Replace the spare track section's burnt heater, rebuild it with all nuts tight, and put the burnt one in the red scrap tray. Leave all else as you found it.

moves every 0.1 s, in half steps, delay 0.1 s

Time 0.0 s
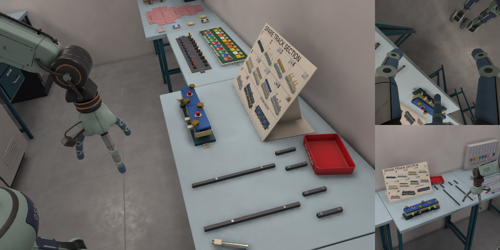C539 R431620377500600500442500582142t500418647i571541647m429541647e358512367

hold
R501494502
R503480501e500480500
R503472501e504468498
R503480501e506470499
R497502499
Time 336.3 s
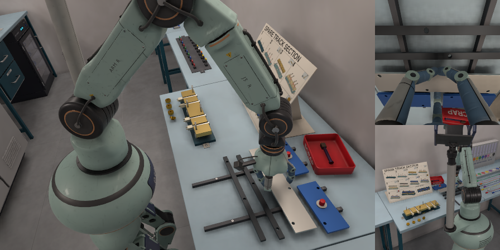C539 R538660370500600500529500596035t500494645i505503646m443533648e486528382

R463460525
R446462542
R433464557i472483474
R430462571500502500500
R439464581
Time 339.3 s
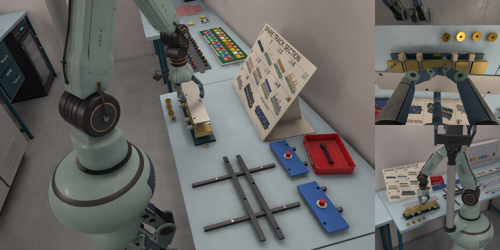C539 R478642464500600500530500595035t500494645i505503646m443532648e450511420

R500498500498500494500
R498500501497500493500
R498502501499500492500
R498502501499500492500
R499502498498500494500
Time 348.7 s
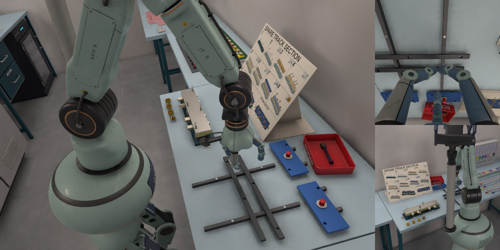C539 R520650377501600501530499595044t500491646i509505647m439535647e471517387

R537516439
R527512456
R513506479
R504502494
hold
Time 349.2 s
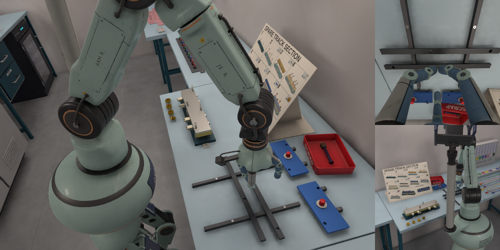C539 R527652367501600500530499595044t500491646i509505647m439535647e477521382

hold
Rt500501500i498499500m511494502
hold
Rm511494502
Rm511494501
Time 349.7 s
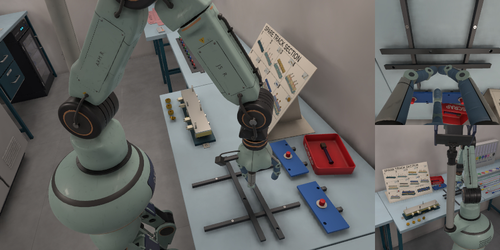C539 R526652367501600500530500595035t500491646i508505647m449530649e477521382

Rt500501500m511493500
Rm510494500
Rm508495499
Rm506497499
Rm504498498
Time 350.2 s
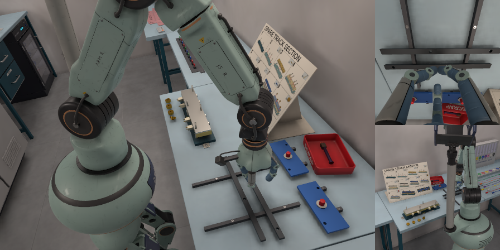C539 R526652367501600500530500595024t500492646i508505647m462522648e477521382

Rm504498498
hold
hold
R500516500
R500534500
R500542500501498502500
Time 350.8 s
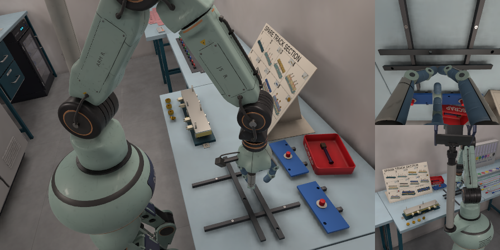C539 R526656367501600500530500595022t500492646i508505647m466520646e479523381

R500540500
R500532500
R500522500
R500510500
hold
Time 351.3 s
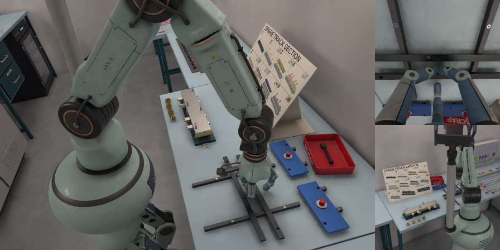C539 R527663367500600501529500596022t500492646i508505647m466520646e484527380

hold
R502500499t500504500i496497499m504498500
hold
R503500501m504498500
R504500500i497498499m504498500
Rm504498500
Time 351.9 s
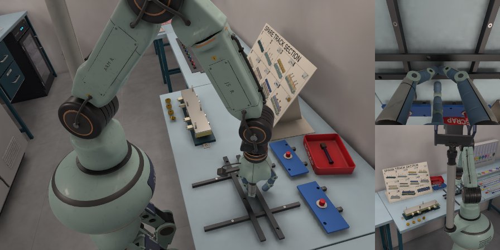C539 R527663367500600501529500596017t500494647i507505648m470517646e485527380

Rt500502499m504498500
Ri497497499m504498500
R501500502m503498500
Rm503498500
R500500500m503498500
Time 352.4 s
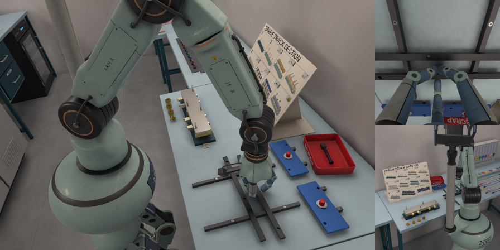C539 R527664368500600501529500596012t500493647i506505648m476514646e485527380

Rm503498500
Rm503498500
Rm504498500
Rt500505498i493495496m503498499
Rt500510495i487491492m509494496
Rt500512493i483489489m512493494
Rt500513492i482488487m514492493
hold
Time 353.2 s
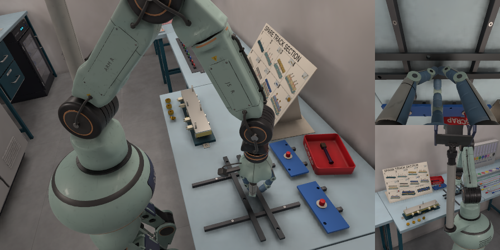C539 R527664367500600501529500596007t500495647i505504648m480512646e485527380

Rt500513493i482488487
hold
hold
hold
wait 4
R500496500
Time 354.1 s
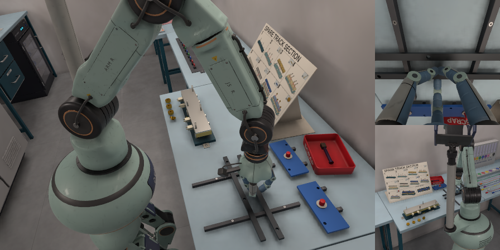C539 R527664367500600501529500596007t500495647i505504648m480512646e485527380

R500492500
R500484500
R500478500
R499474503t500514492i481487486m515492493
R498468510
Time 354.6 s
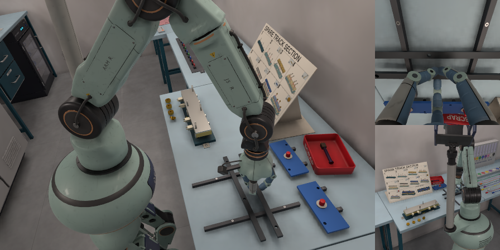C539 R527660367500600500529500596007t500495647i505505648m480511646e482525381

R491468525t500515491i479486485m517491492
R485470541t500517490i478485483m519490491
R477474562t500517489i477485481m520489489
R469474581
R466474588
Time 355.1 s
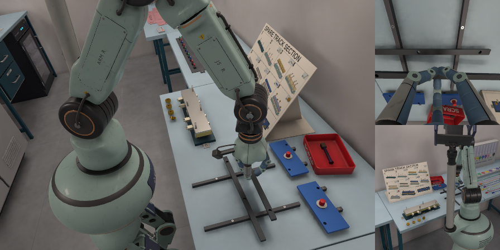C539 R523652379500600500529500596006t500496646i504505648m480511645e474518389

R463472592
R464468594m519490490
R464466594
R461466593
R459470593
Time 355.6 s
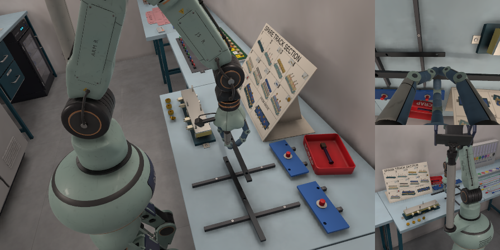C539 R512644404500600500529500596006t500496646i504505648m480511645e461511399

R458476594
R453484594503502501500
R451488595
R450490593
R450492591
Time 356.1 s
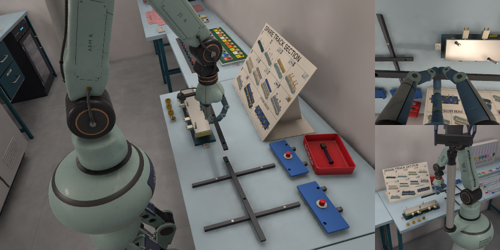C539 R499639430500600500530500595006t500496646i504505648m480511645e452508405

R448492592
R447492590
R446492588
R452496577
R459500567500502500500
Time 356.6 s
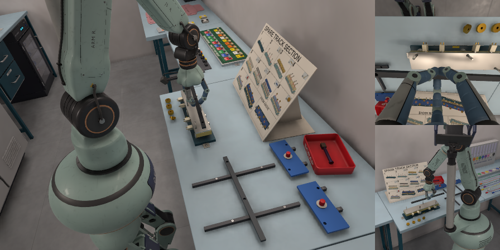C539 R485637453500600500530500595006t500496646i504505648m480511645e448508413

R469506550
R479510533
R490514517
R496516506503500501500
R501512502
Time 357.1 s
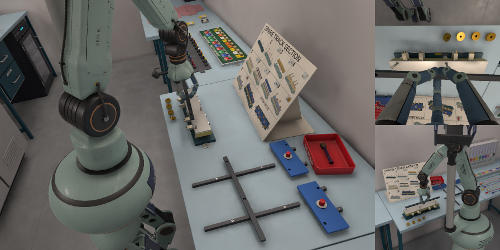C539 R478640463500600500531500595006t500496646i504505648m480511645e449510419

R500504500
R500498500
hold
hold
hold
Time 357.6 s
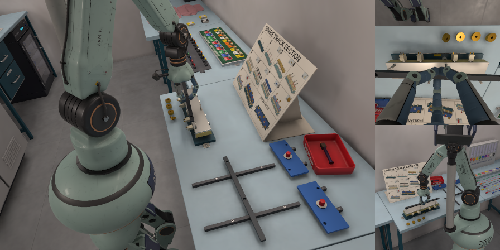C539 R478641463500600500531500595006t500496646i504505648m480511645e449510419

hold
hold
R500502500502496499500
R502506499503492501500
R501508497503490501500
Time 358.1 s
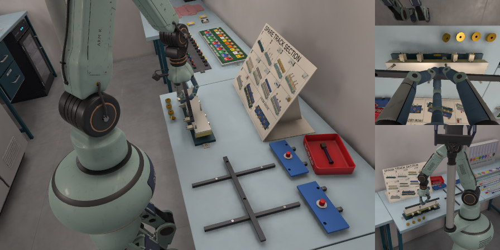C539 R478642463500600501529499596006t500496646i504505648m480511645e450511419

R499508498504490500500
R499508498
R499508498502496499500
hold
hold
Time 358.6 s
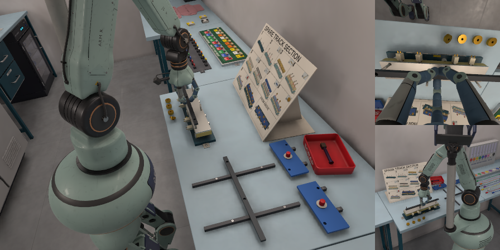C539 R478644463500600504522496597006t500496646i504505648m480511645e451511420

hold
hold
hold
hold
R500500500
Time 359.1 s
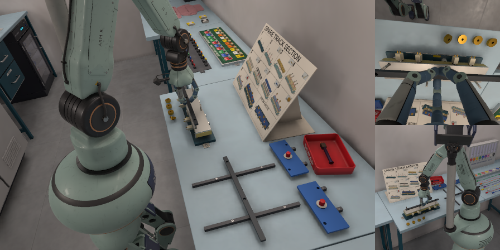C539 R478644463500600504522496597006t500496646i504505648m480511645e451511420

R500504500
R498508501
R498510501
R500508500
R500508500
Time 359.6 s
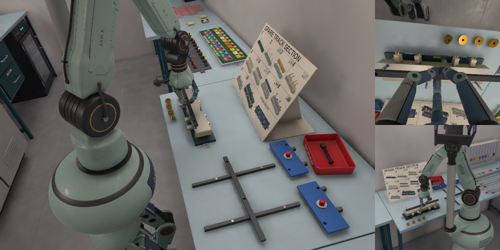C539 R478647463499600504522497597006t500496646i504505648m480511645e452512421

R500506500
hold
hold
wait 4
R500502500
R500504500
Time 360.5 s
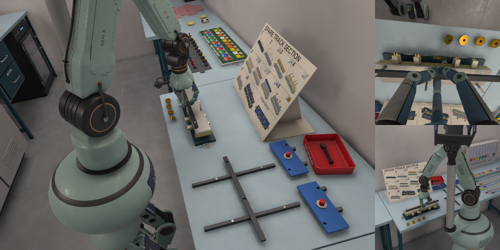C539 R478648463500600504522496597006t500496646i504505648m480511645e453513422

R500506500500498500500
R499506498
R500508500
R500508500
R500506500
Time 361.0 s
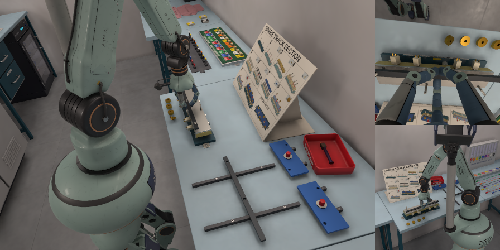C539 R478650463499600504521496598006t500496646i504505648m480511645e454514424

hold
hold
hold
hold
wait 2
R500502500
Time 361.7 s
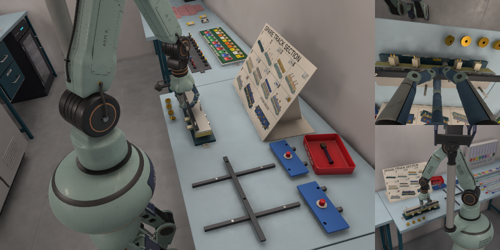C539 R478651463499600504521496598006t500496646i504505648m480511645e454514424

R500506500
R500506500
R500504500
R500502500
hold
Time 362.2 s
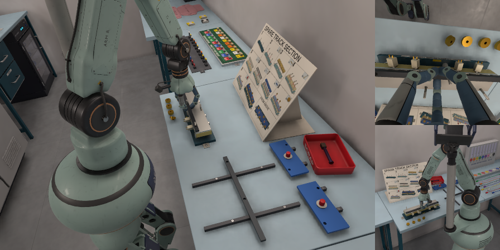C539 R478652463500600504521496598006t500496646i504505648m480511645e455515425

hold
R500500500t500494500i506501500m495503499
Rm496503499
Ri504501500m496503499
Ri501500500m494503500
Rm492505501
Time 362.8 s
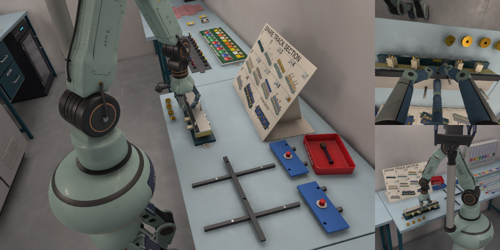C539 R478652463500600504521496598017t500490646i509505647m475514644e455515425

Rm491506501
Rm493505501
Rm496503501
Rm498502501
Rm498501502
hold
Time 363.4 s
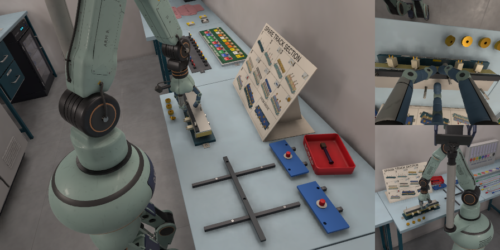C539 R478652463500600504521496598023t500490646i508505647m466519647e455515425

hold
R497498499m498502501
R495492498m497502501
R495472498m499501500
R497456499m500500499
R499450498m501499499
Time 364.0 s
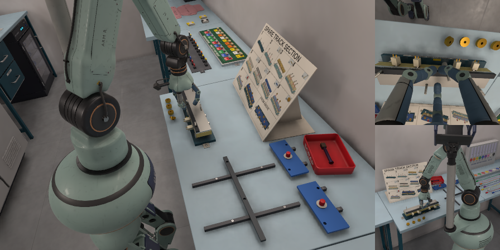C539 R477646463500600504521496598025t500490646i508505647m465521647e451512421

R502456495
R505468481
R508482462
R513492438498502501500
R517496417
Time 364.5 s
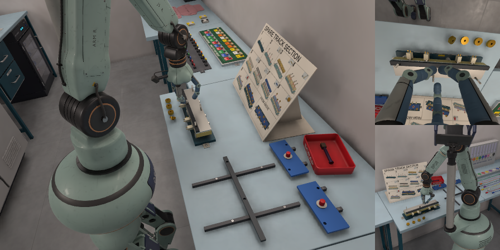C539 R479639454499600504522496598024t500490646i508505647m465520647e447508411

R522500404498502501500
R527504395498504501500
R531506393
R535508394497502499500
R540510396497502499500
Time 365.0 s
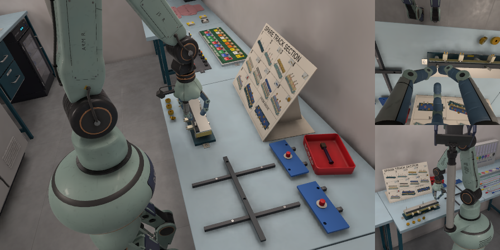C539 R487640427499600504524497597024t500490646i508505647m465520647e445506401

R544512399496504500500
R546516398
R546520400495504498500
R546522400
R545524401497502499500
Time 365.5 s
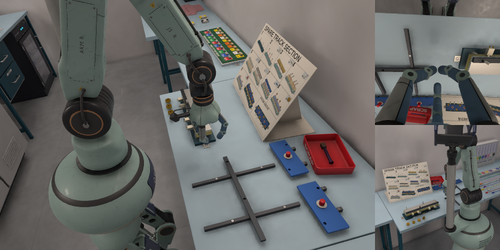C539 R499644399499600502527498596024t500490646i508505647m465520647e454508395

R546526400497502499500
R546526400496504500500
R542526406
R538524416
R530520433
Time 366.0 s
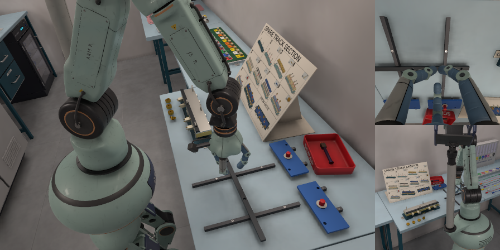C539 R511651374499600501529499596024t500490646i508505647m465520647e468515385

R521514452
R511508474
hold
hold
hold
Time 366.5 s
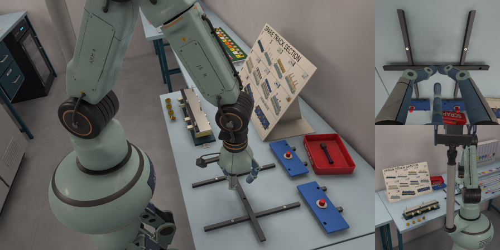C539 R514653367499600500529500596024t500490646i508505647m465520647e471517382

hold
hold
hold
R504516498
R506532498
R506540498501500497500
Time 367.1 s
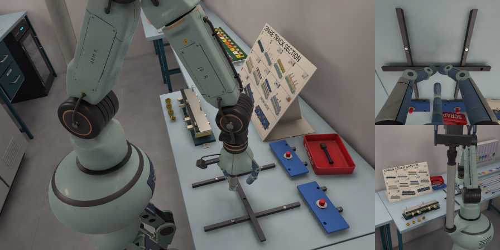C539 R515656367499600500529500596024t500490646i508505647m465520647e474519381

R505540496
R501532497
R500522500
R500510500
R500504500
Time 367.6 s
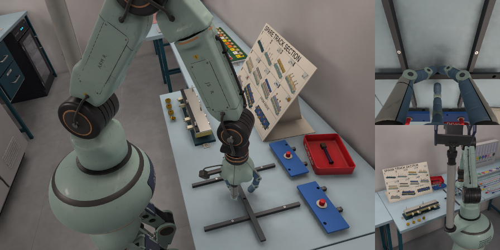C539 R515664367500600501529499596024t500490646i508505647m465520647e480523379

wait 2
Rt500504500i495497499m504498500
R503500501
R504500500t500504500m504498500
R504500500t500504500m504497500
Ri499498499m504497500
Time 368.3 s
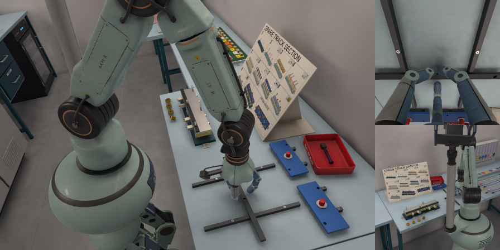C539 R516664367500600501529499596018t500492647i506504648m469518647e480524379

Rm504498500
Rm505498500
Ri498498499m504498500
Rm504498500
Rm504497500
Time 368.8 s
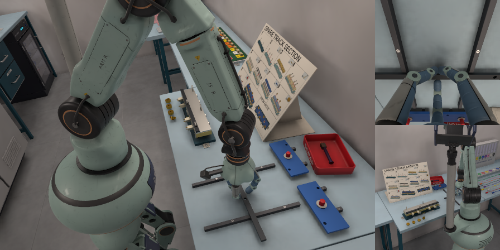C539 R516664367500600501529499596013t500494647i506505648m475514647e480524379

Rm504497500
Rm504497500
Rt500504498i495495497m503498499
Rt500508495i490492493m508496496
Rt500512493i485490489m513493493
Rt500513493i483489488m515492493
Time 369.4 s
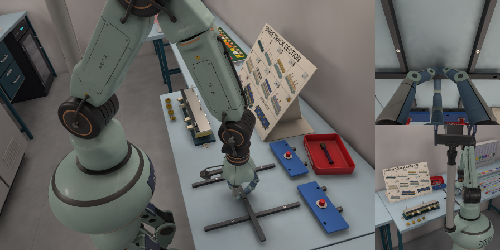C539 R516664367500600501529499596008t500495646i505505647m479512646e480524379

Rt500513493
hold
hold
hold
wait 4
R500494500
